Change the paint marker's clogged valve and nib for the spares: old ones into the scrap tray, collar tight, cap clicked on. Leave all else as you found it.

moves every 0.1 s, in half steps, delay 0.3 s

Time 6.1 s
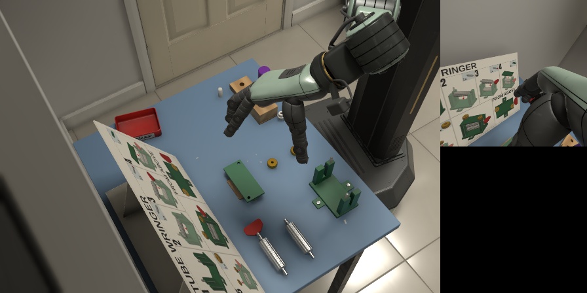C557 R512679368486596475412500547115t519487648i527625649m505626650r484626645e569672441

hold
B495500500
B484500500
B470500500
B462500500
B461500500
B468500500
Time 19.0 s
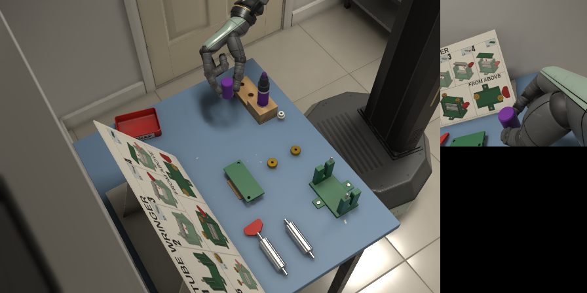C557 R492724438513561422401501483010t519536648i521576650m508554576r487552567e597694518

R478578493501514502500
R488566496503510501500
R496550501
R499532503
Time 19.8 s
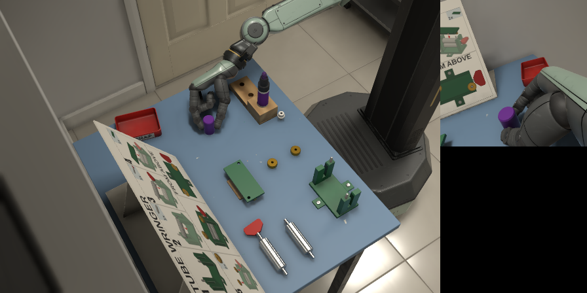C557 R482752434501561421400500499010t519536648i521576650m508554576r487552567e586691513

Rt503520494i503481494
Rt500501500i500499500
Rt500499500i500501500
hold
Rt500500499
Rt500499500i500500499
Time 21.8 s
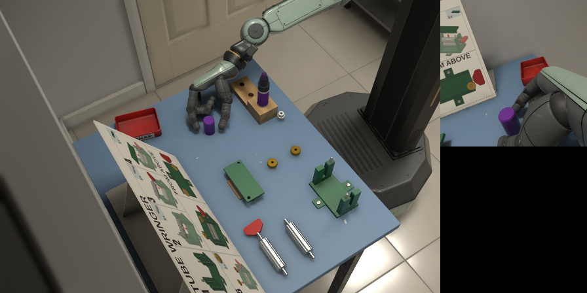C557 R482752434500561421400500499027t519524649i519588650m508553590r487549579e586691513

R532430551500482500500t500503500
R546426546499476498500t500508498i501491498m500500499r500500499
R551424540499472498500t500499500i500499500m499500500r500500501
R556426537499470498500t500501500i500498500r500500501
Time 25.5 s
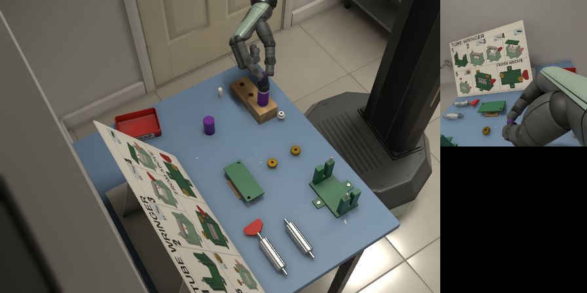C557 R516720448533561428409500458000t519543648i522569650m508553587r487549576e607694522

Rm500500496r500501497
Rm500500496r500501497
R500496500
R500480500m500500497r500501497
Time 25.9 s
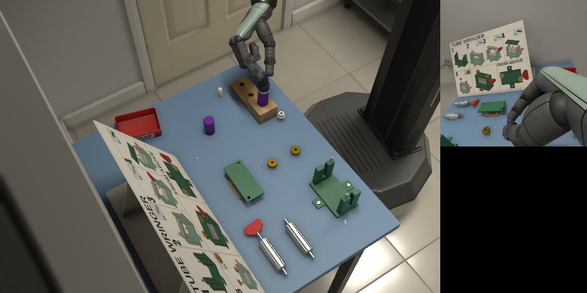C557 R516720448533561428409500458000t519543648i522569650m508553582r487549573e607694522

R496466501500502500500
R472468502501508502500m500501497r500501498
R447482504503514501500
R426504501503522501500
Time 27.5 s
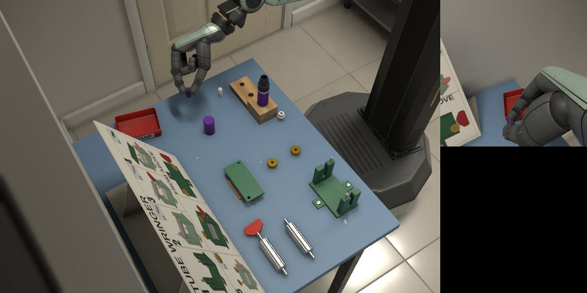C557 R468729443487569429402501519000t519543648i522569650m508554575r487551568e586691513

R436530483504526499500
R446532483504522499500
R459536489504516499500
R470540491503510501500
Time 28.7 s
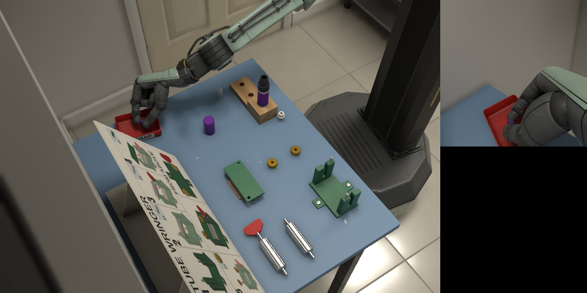C557 R439749435464574443416500554000t519543648i522569650m508554575r487551568e555673492

Rt500499500r500499500
hold
Rt501499500i500501500
Rt500498500i499502500
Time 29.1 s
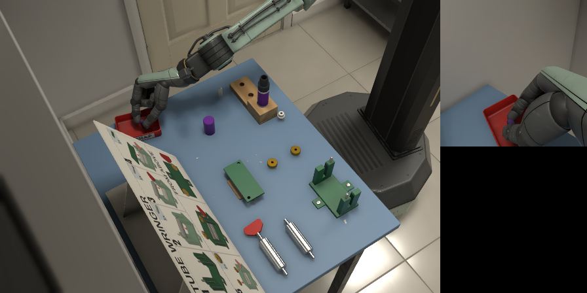C557 R439749435464574443416500554000t519543648i522570650m508554575r487552568e555673492

Rt500494500i499506500m500500502r500500502
Rt500494500i499506500r500499506
Rm500498508r500499506
Rm500496507r500499507
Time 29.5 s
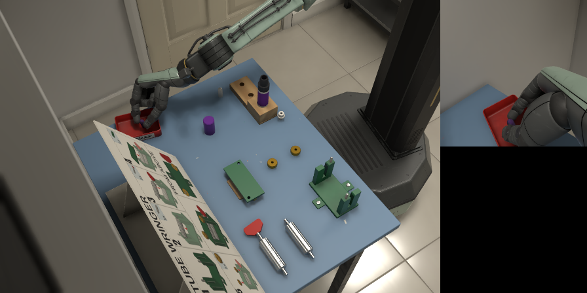C557 R439749435464574443416500554003t519541648i521572650m508554575r487551568e555673492

Rm500499508r500499506
Rm500501505r500499505
R501490502m500502504
R501474504m500500503
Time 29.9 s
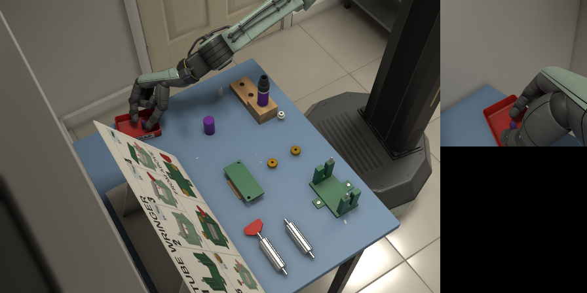C557 R439749435464574443416500554010t519535648i520578650m508551583r487550575e555673492

R502454506m500500502
R503436505
R506438506
R505448504
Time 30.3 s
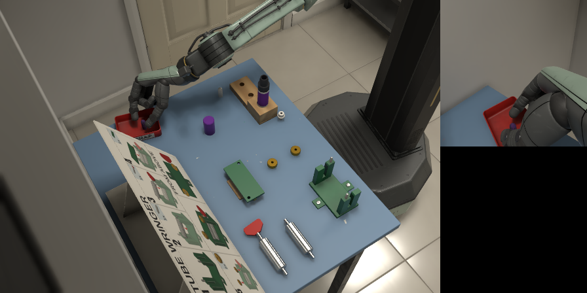C557 R439746436464574443416500554011t519535648i520578650m508552588r487549579e557675493

R501468502
R500488500
hold
hold
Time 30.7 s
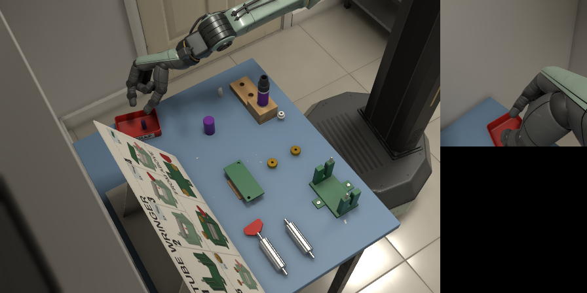C557 R441733437464574443416500554011t519535648i520578650m508552589r487549579e563679497

Rt500499500i500501500
Rt500492502i500510502m499501508
Rt500477503i502524503m498507529
Rt500463501i506535501m498535552
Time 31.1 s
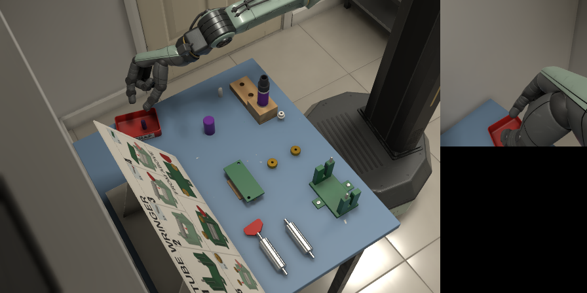C557 R441732437464574443416500554011t519535648i520578650m508552589r487549579e563679497

Rt500462497i508530498m501560548
Ri506521496m501554527
Ri504511497m501535505
Rm501519500
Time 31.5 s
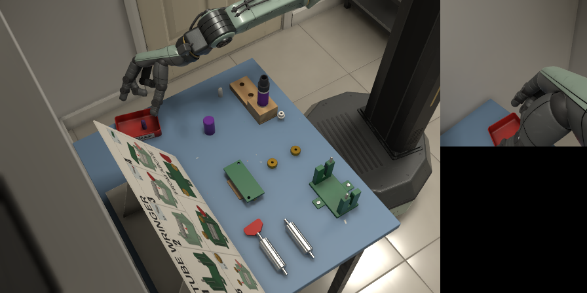C557 R441732437464574443416500554068t519504651i525610653m507573635r487549579e563679497

hold
R506498501t501502500i501497500m500494500
R521494503503500498500t500505501i501493501m500488500
R541488504507500496500t500508501i500491500m500489500
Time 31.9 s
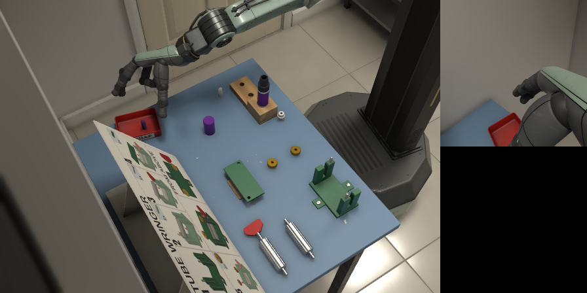C557 R441732437464574443416500554115t519488648i530625649m508623650r487549579e563679497

R563482504510500493500t500509501i500490500m500492500
R578476505515502490500t500510500i500490500m500491500
R588470506520502487500t500510500i500490500m500490500
R592468504523500484500t500510500i500490500m500489500
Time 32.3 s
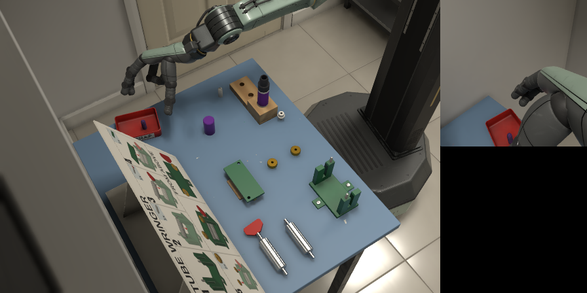C557 R447730438465577446416500554100t519495649i531616650m508613650r487549579e567682498

R592470504525500483500t500510500i500490500m500489500
R592472504527500482500t500510500i500490500m500489500
R592472504527500479500t500510500i500489500m500495500
R592472504527500479500t500510500i500495500m500495500
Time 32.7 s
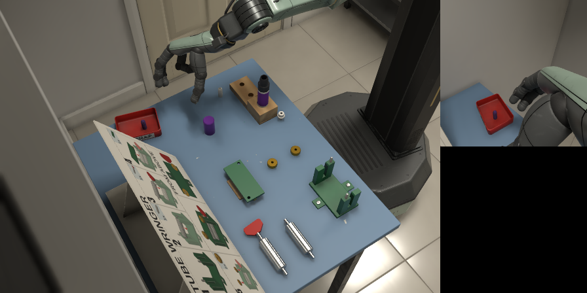C557 R467724440472587459417500556074t519507649i531602650m508599650r487549580e578687500

R592474504527500479500t500509500i500495500m500496500
R593476505527500479500t500500499i500498500m500498500
R595478506525500481500t500499500i500499500
R594484504522500483500t500501500i500498500m500499500
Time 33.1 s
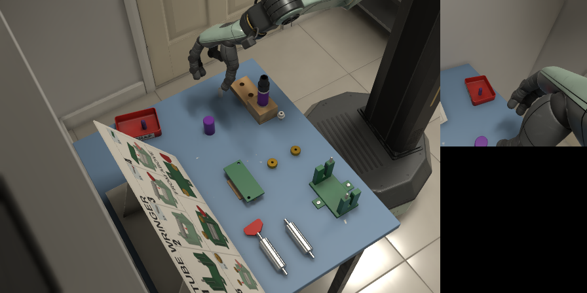C557 R488717443484596477417499556052t519520649i531592650m508590650r487549580e584688499

R587496504519500485500
R571508505514500488500t500501500i500499500m500499500
R541522504509500492500t500501500m500501500
R517528501t500502500m500501500
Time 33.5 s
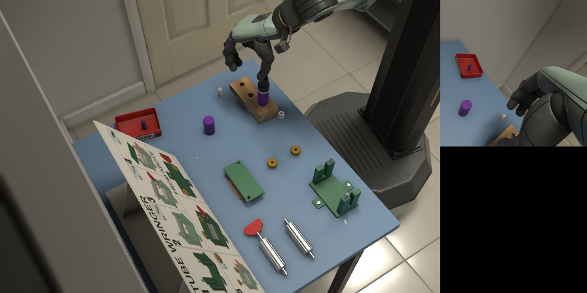C557 R509713445495600494417499556048t519522649i531589650m508588650r487549580e589689497

hold
R499504498t500501500
hold
hold
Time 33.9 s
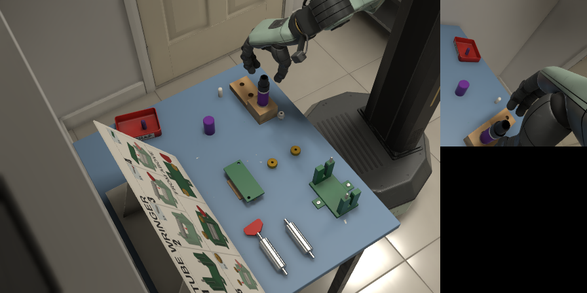C557 R518718446499600500417500556046t519523649i531588650m508589650r487549580e592690498

R498514501500506500500t500502500i500498500m500498500
R497530502500512500500i500499500m500499500
R498538501500514500500t500506499i500497499m500497499r500500498
R497538499500514500500t500502500i500498500m500498500r500500501
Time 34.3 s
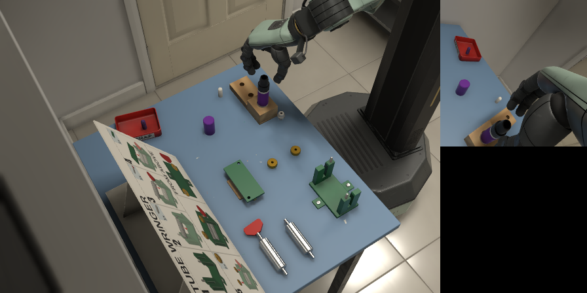C557 R517719446500600500418500558045t520524649i531588650m508588650r487549580e592690498

R500532500500510500500t500503500r499500500
R500524500500508500500t500499500i500501500r500500501
R500514500t500499500i500499500
R500504500500502500500
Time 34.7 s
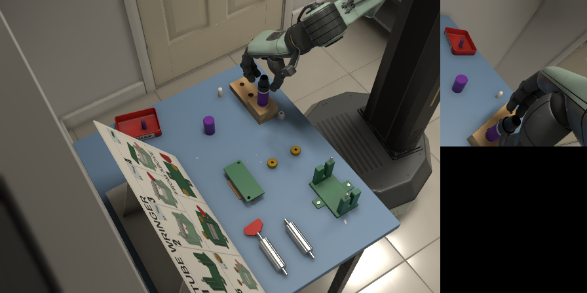C557 R517726446500600500424500565039t520528648i531585650m508586650r487548579e592689497

Ri500499500
hold
Rt500501500i500499500m500498500
Rt500504500i500496500m500495500
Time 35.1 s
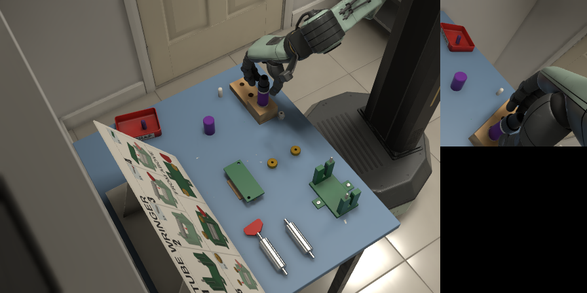C557 R517729446500600500426500567039t520527648i531585650m508586650r487549580e591689497

Rm500495500
Rt500504500i500496500m500495500
Rt500504500i500496500m500495500
Ri500496500m500495500
Rt500504500i500496500m500495500
Rt500499500i500496500m500499500
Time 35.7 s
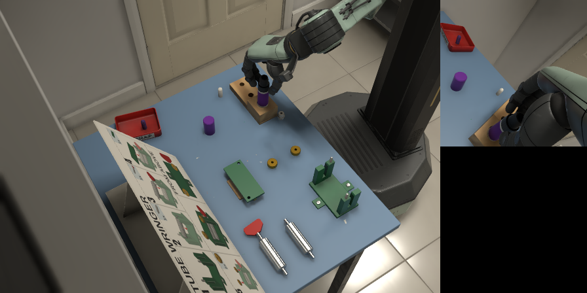C557 R517729446500600500426500567030t520531648i531580650m508580650r487549580e591689497

Ri500496500
Ri500495500m500501499
Rt500507499i500498500m500497499
Rt502521494i499493497m500490496r500500497
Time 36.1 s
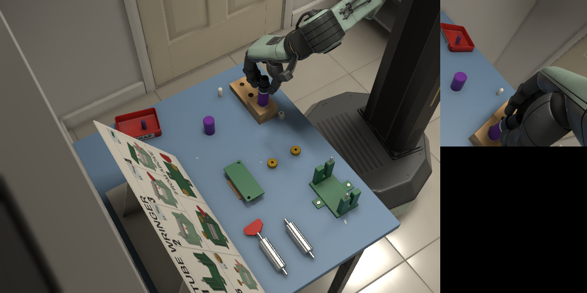C557 R517729446500600500426500567024t520533649i531575650m508576650r487549580e591689497

Rt502523493i498492496m499489496r500500496
Rt502524493i498489496m499488496
Rt502524492i498488496m499487495r500500497
Rr500500497
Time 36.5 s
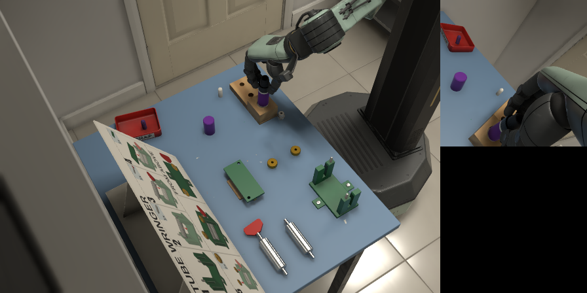C557 R517729446500600500426500567020t520535648i531573650m508575649r487549579e591689497

Rr500500497
R499498503r500501497
R497498509493500497500r500501497
R493498519489500495500
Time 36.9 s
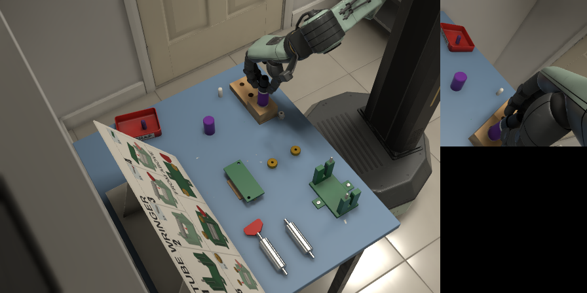C557 R517729446500600500426500567019t520536648i531574649m507575650r487549574e591689497

R491498523491500497500r500501497
R491498523494494499500t502525491i498487495m500487494
R488498515499466498500t502531489i498487495m500487494r500501498
R484498508500436500500t502538485i498486495m499487493r500501499
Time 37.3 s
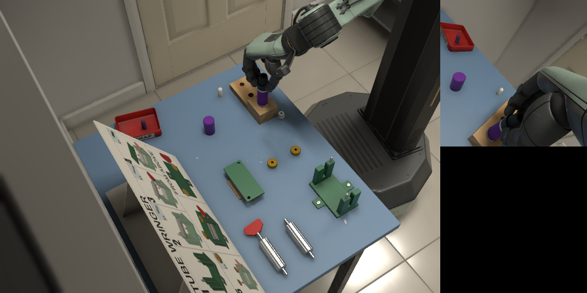C557 R516729447502600496426504567019t520536648i531574649m507575650r487550570e592690499

R483498504501424502500m499488494
R481498501499424503500t497538485m500490495
R483498497499426503500t493537485
R487498492501428502500t490536485i497485494
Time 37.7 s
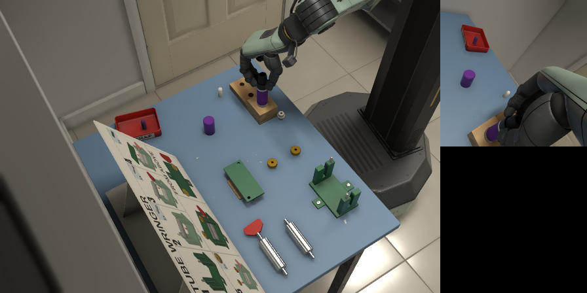C557 R515729448506600494411508546018t525533649i531571649m507570648r487551568e595692505

R492498488501430502500
R496498486499430503500t490536486
R500498486501430502500
R500498486501430502500
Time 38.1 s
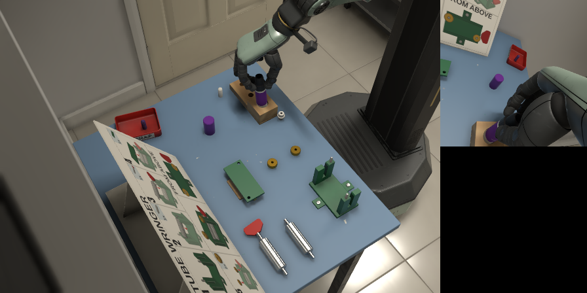C557 R513729447508600499402508485017t527535648i531572649m507570648r487551568e598693513

R503498486499430503500t502536486i498487495m499484493
R504498488498430501500t505536486i498489496
R504498488498430501500
R502500489498428501500
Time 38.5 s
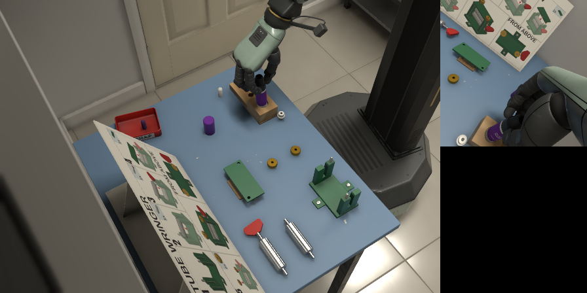C557 R514729445507600505419509442018t515534648i531569648m508574649r487551568e598693513

R502500492499426498500
R504498495499424498500t505537486
R506498494499420498500
R507500496499416498500
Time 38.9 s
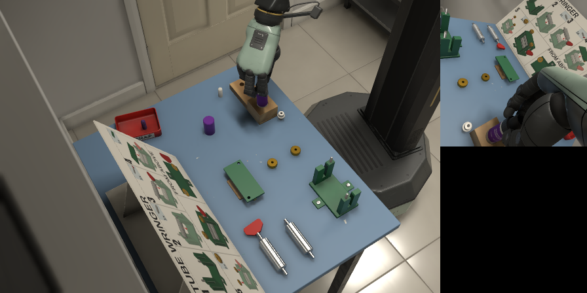C557 R516729444502600507467508406018t516535648i531570649m507573649r487551568e590692511

R511500498499414498500
R512498499499414498500
R507498503497432495500
R498498511490466492500t506537485m500484492
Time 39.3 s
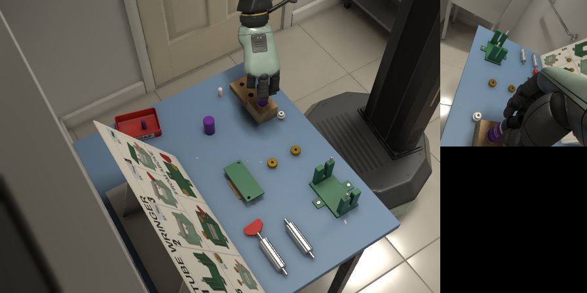C557 R517729444497600507527508404018t517535648i531570649m507574649r487551568e578688506

R494498513490510492500
R496500508495554496500t505533487m500484492
R499500503499578498500t504526491i498490496m500487494r500501499
R501500502500584500500t505529489i497488495m500485493
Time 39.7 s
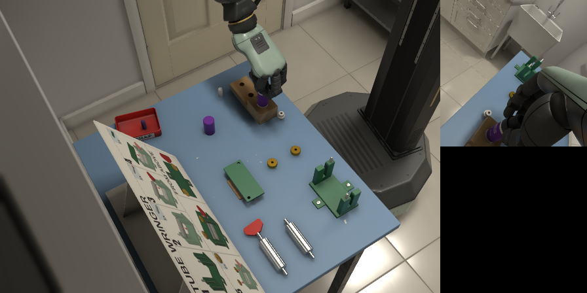C557 R517728445498600502562503421018t517536648i531571649m507574650r487551568e571685503

R500500500500584500500t505533487i497486494m500483492
R502500499498580501500t505534486i497485494m500482492
R500500500499576503500
R500498500501572502500
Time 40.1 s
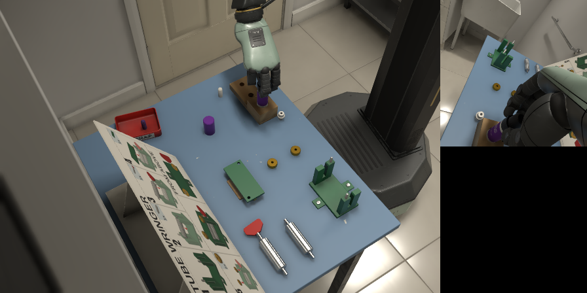C557 R517728446501600500515500401018t518536648i531572649m507575649r487552567e583690510

R502498499501566502500
R502500499501564502500
R500500500501562502500
R500500500501560502500
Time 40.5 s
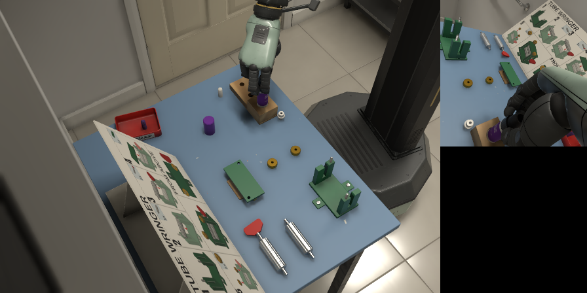C557 R517728446501600500457500410018t519536648i531572649m509575649r487552567e597693516

R503500501501560502500
R502500499501562502500
R500500500500562500500
R500500500500562500500
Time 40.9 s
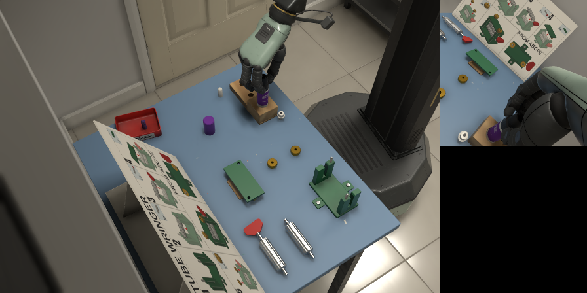C557 R516728446500600500420500440018t519536648i531572649m509575649r487552567e604694518

R499500498502564499500
R502500499502568499500
R502500499502574499500
R502500499502578499500
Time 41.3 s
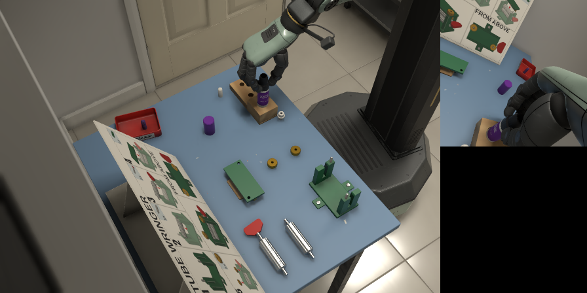C557 R517728446500600499401500483018t519536648i531572649m509575649r487552567e603694516

R501498497502580499500
R499498498503570498500
R501498497503538498500
hold
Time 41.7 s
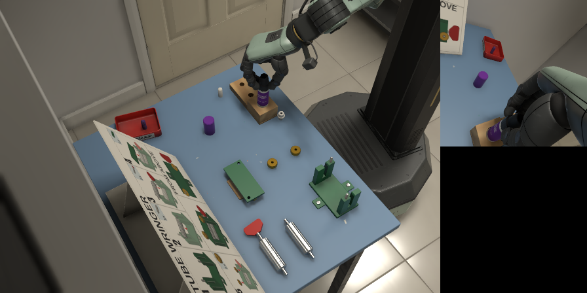C557 R517729446500600499408500538018t519536648i531572649m509575649r487552567e597692506

Rt505533487m498483492
R501498502500500500500t504526491i497489496m499486494
Rt504524492i498490496m499487494
hold
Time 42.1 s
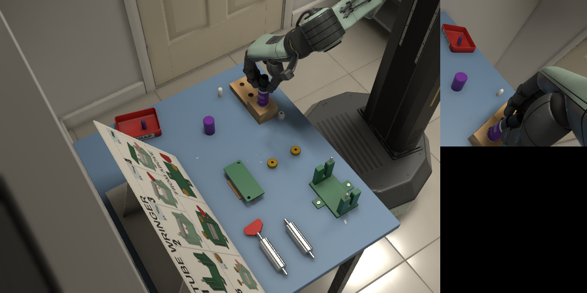C557 R517728446500600500425500566018t519536648i531572649m509575649r487552567e592690497

R497500502498500497500t502522493i498490497m500489495
R487500513492500491500t501520494i498491497m500490496
R482500517491486489500t501519494
R487500506494452494500m500491496
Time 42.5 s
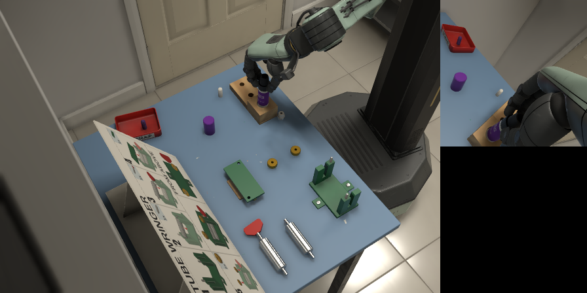C557 R517728446500600500425500566018t521536648i531573649m508574649r487552567e592690497

R492498498497428499500t500521494
R493498497500420500500t499524492i498491497m500491496
R494498494499422503500t499526492i498490497m500490496
R496498493499426503500
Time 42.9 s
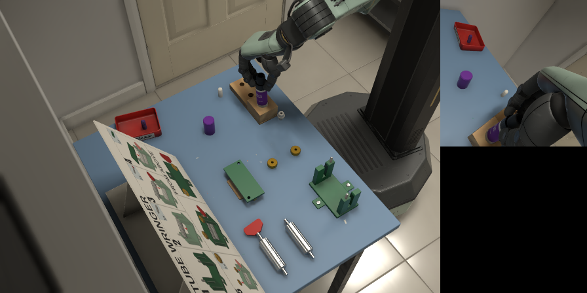C557 R514729447507600496412508546019t522535648i531573649m508573648r487552567e594691504

R497498492498428501500t500525492
R498498489498428501500
R499500488498430501500
R499500488498432501500
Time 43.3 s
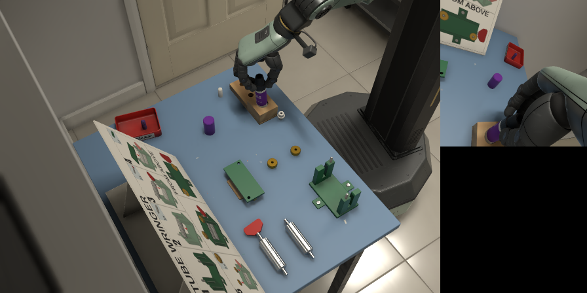C557 R514728446508600500400508496019t521535648i530572649m508573649r487552567e597693510

R499498488498432501500
R501498490498430501500
R502500489497430499500
R502500489497430499500
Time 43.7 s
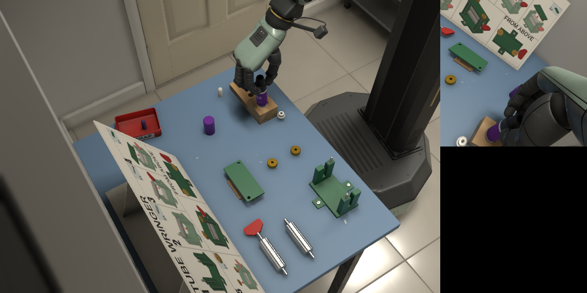C557 R514728445507600505416508446019t521534649i530572649m508573649r487552567e598693513

R503498491498428501500t499525492i499492497
R504498492500424500500
R506498494499422498500
R508498494499418498500
